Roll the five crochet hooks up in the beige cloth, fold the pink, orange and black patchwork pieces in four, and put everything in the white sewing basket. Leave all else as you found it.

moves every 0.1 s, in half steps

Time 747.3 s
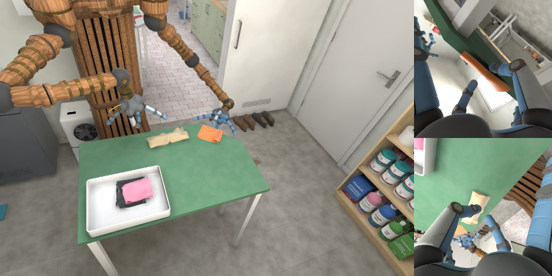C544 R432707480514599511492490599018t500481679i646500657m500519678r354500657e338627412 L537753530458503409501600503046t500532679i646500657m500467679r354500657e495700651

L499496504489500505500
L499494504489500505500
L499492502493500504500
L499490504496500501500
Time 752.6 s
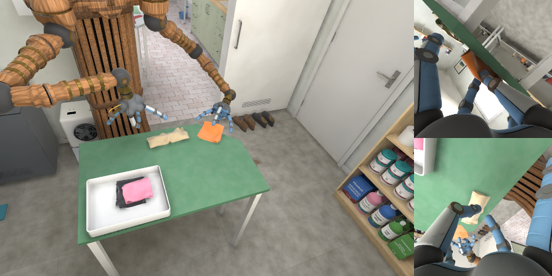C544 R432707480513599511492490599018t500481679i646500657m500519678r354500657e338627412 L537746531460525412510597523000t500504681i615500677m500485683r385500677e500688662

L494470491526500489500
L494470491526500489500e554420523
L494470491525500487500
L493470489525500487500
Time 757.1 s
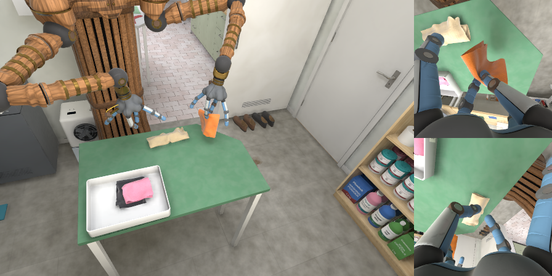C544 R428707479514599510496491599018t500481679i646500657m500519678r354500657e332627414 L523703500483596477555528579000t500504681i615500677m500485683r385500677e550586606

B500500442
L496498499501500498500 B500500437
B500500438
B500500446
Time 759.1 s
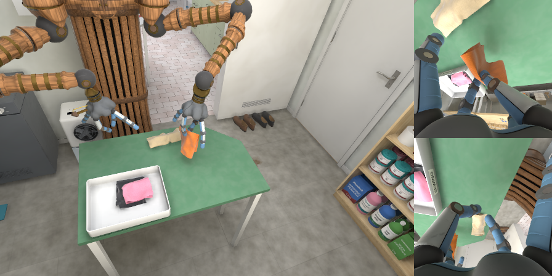C544 R400707469516599506522490597018t500481679i646500657m500519678r354500657e291627433 L497703465479596483574527561000t500504681i615500677m500485683r385500677e551585560

hold
hold
hold
hold
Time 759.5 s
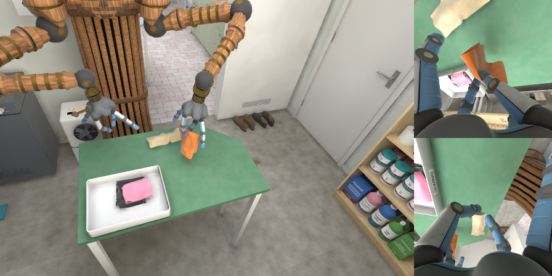C544 R400707470516599506522490597018t500481679i646500657m500519678r354500657e291627433 L497703465479596483574527561000t500504681i615500677m500485683r385500677e551585560

hold
hold
L495498495500502500500
L491496488
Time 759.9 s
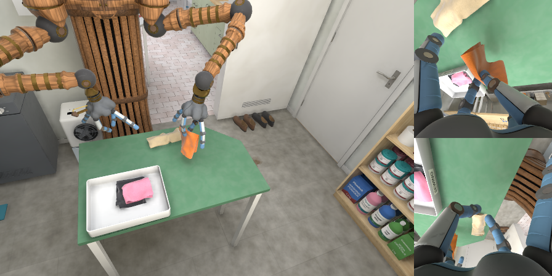C544 R400707470516599506522490597018t500481679i646500657m500519678r354500657e291627433 L497703464479596483574527561000t500504681i615500677m500485683r385500677e551585560

L483496476500504500500
L478494465498508501500
L471494454499510502500
L467492447499512502500e491520442
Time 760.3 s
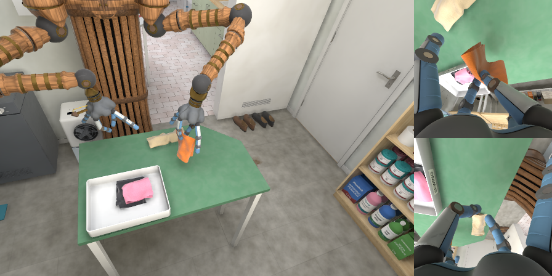C544 R400707470516599506522490597018t500481679i646500657m500519678r354500657e291627433 L493702457477596483577528557000t500504681i615500677m500485683r385500677e551589553

L466492443497512503500e488518441
L466492443496512501500
L466492443496512501500
L466490443497512503500
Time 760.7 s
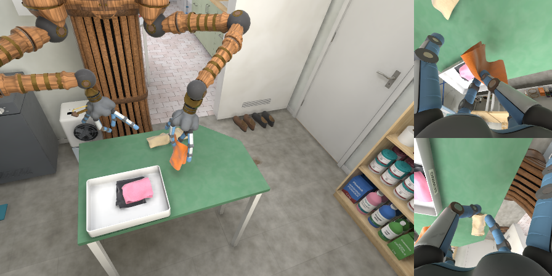C544 R400707469516599506522490597018t500481679i646500657m500519678r354500657e291627433 L485700442473595484582531548000t500504681i615500677m500485683r385500677e548593541

L466492443497510503500e482526443
L464492443499510502500e477522438
L463492446499512502500e479526444
L459494449497510503500e477526446
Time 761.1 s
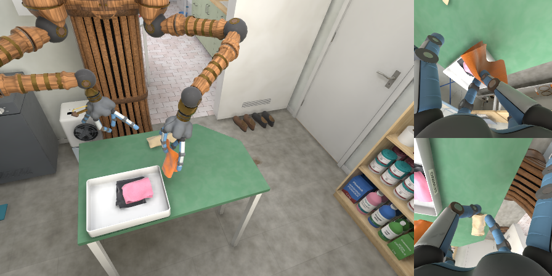C544 R400707469516599506522490597018t500481679i646500657m500519678r354500657e291627433 L477699429470594486585533540000t500504681i615500677m500485683r385500677e544598529

L456496454497508503500e476520449
L450496462497506503500
L446498467495504505500
L442500470495504505500e479524462
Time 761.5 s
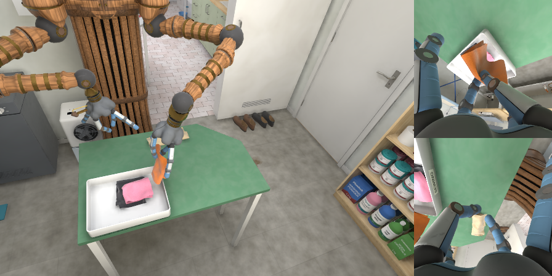C544 R400707469516599506522490597018t500481679i646500657m500519678r354500657e291627433 L468699421467593486586536536000t500504681i615500677m500485683r385500677e539602519

L439502475497504505500e474518457
L437502475498502507500e474520459
L437502475496502507500e475524461
L437500475496502507500e473522462
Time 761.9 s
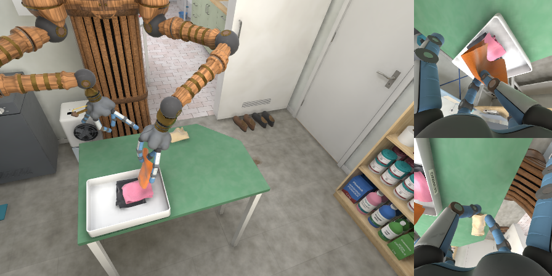C544 R400707469516598506522490597018t500481679i646500657m500519678r354500657e291627433 L452700414461591485585542533000t500504681i615500677m500485683r385500677e534605511

L439500475498502507500
L439500475497502505500
L439502475497502505500e469522463
L439500473496502507500e467522461
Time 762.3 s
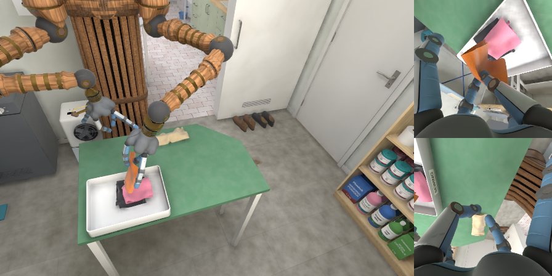C544 R400707469516598506522490597018t500481679i646500657m500519678r354500657e291627433 L439700408457589484583546531000t500504681i615500677m500485683r385500677e528609503

L439502475496502507500e467528463
L442504476496502507500e468526467
L445506480496502507500
L450508483496502507500
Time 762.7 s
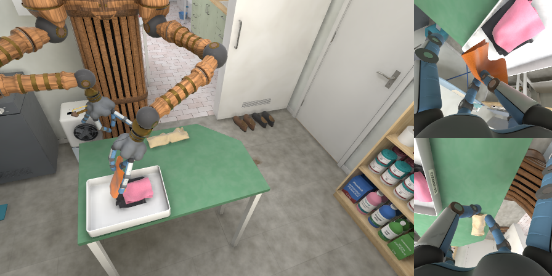C544 R400707469516598506522490597018t500481679i646500657m500519678r354500657e291627433 L427701403453587483582550529000t500504681i615500677m500485683r385500677e522613496

L453510486496500509500
L455512487496500509500e478534481
L458514489496500509500e479530483
L458514489496500509500
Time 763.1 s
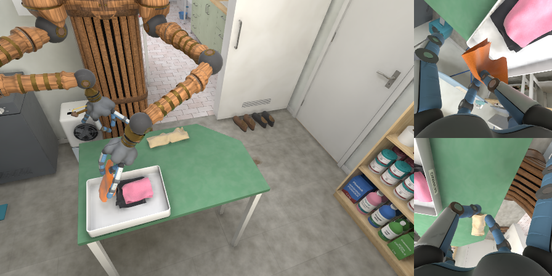C544 R400707469516598506522490597018t500481679i646500657m500519678r354500657e291627433 L416705399446582482578557527000t500504681i615500677m500485683r385500677e517619492

L460516490496500509500
L466518490496498507500
L473518493496498507500
L480520495497500505500
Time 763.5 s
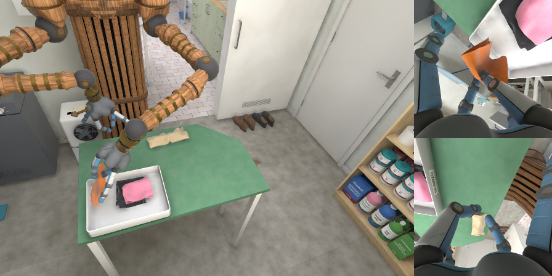C544 R400707469516598506522490597018t500481679i646500657m500519678r354500657e291627433 L409708396443579480575561526000t500504681i615500677m500485683r385500677e514626490

L489522499e488528495
L492522500499500502500e491522496
L494524502499500504500e491524496
L494524502499500502500e491526498
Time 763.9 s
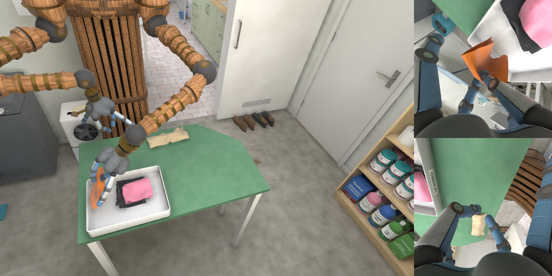C544 R400707469516598506522490597018t500481679i646500657m500519678r354500657e290627433 L407715396440578480573563526000t500504681i615500677m500485683r385500677e512631489

L496520501e491526498
L496516501499500502500e491522496
L497510503e493516498
L499506502
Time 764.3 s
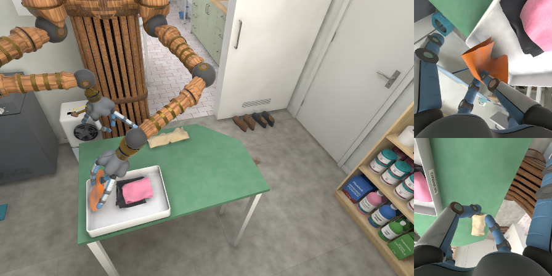C544 R400707469516598506522490597018t500481679i646500657m500519678r354500657e290627433 L406718395439577479572564525000t500504681i615500677m500485683r385500677e511634489

hold
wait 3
L501498504
L503498505
hold
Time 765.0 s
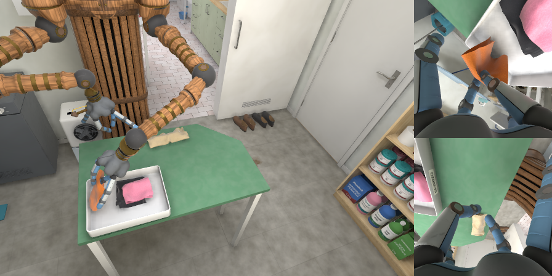C544 R400707469516598506522490597018t500481679i646500657m500519678r354500657e290627433 L406718395439577479572564525000t500504681i615500677m500485683r385500677e511635489

hold
hold
hold
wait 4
L501502504499500502500
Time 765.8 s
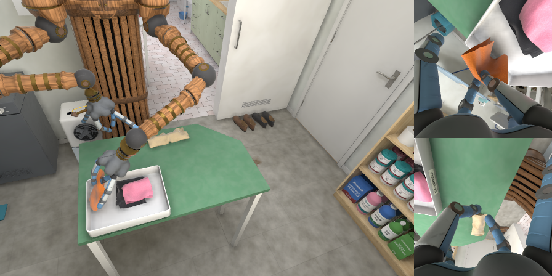C544 R400707469516598506522490597018t500481679i646500657m500519678r354500657e290627433 L406718395439577479572564526000t500504681i615500677m500485683r385500677e511635489

L503506503
L507512504497500505500
L509516504496500509500
L512518507496500509500
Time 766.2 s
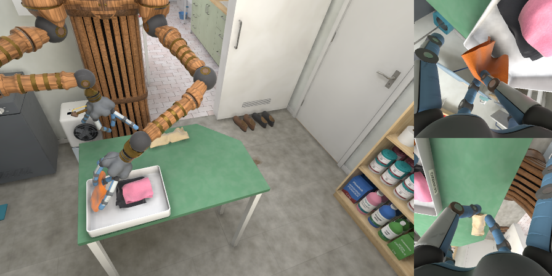C544 R400707469516598506522490597018t500481679i646500657m500519678r354500657e290627433 L407722396436573478569568524000t500504681i615500677m500485683r385500677e513640492

L517514508498498507500
L519512509497500505500
L521512509499500504500
L521510509499500504500
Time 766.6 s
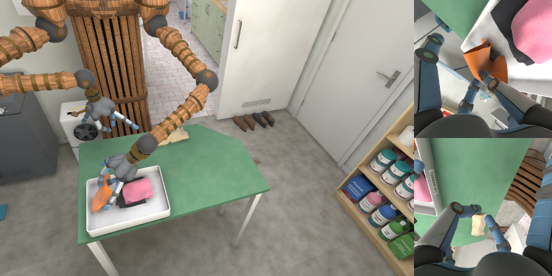C544 R400707469516598506522490597018t500481679i646500657m500519678r354500657e290627433 L411724397433571477566571524000t500504681i615500677m500485683r385500677e516646496

L521510509e507514511
L522512511
L520510511
L520510511
